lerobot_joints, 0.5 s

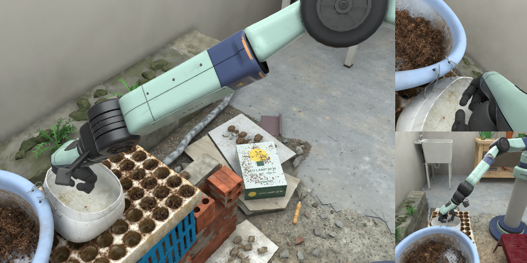R joints -72 92 32 33 107 -30 -122, 175 807 291, -3 5 -100, 51 86 3, 0, tips 18 35 106, 18 58 108, 6 44 74, -10 40 66, -21 39 60. Camera -335 557 939, 71 0 -70, -4 -100 -4
{"j1.pos": -71.5, "j2.pos": 92.2, "j3.pos": 31.9, "j4.pos": 32.7, "j5.pos": 107.3, "j6.pos": -29.8, "j7.pos": -121.7, "grip.pos": 1, "thumb_x.pos": 17.7, "thumb_y.pos": 35.3, "thumb_z.pos": 106.2, "index_x.pos": 18.3, "index_y.pos": 57.9, "index_z.pos": 107.9, "middle_x.pos": 6.3, "middle_y.pos": 43.7, "middle_z.pos": 74.0, "ring_x.pos": -9.7, "ring_y.pos": 40.5, "ring_z.pos": 66.0, "little_x.pos": -21.1, "little_y.pos": 39.1, "little_z.pos": 59.6}

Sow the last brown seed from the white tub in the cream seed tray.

{"j1.pos": -72.0, "j2.pos": 94.2, "j3.pos": 31.9, "j4.pos": 30.7, "j5.pos": 106.8, "j6.pos": -29.1, "j7.pos": -121.6, "grip.pos": 1, "thumb_x.pos": 17.8, "thumb_y.pos": 35.3, "thumb_z.pos": 106.2, "index_x.pos": 18.1, "index_y.pos": 58.1, "index_z.pos": 108.0, "middle_x.pos": 6.3, "middle_y.pos": 43.7, "middle_z.pos": 73.8, "ring_x.pos": -9.7, "ring_y.pos": 40.7, "ring_z.pos": 66.0, "little_x.pos": -20.8, "little_y.pos": 39.0, "little_z.pos": 59.5}
